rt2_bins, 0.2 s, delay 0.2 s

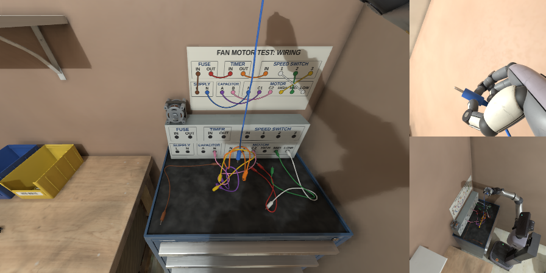R 470 -44 1669, -14 96 22, 82 -2 58, 1, tips 14 29 90, 16 47 91, 5 38 53, -8 36 47. Base. Head 6 38. Camera 137 6 1529, 78 8 -61, 10 -100 0

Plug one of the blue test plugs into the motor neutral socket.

0 121 145 127 127 128 127 255 128 128 128 128 128 128 128 128 128 128 128 128 128 128 128 128 128
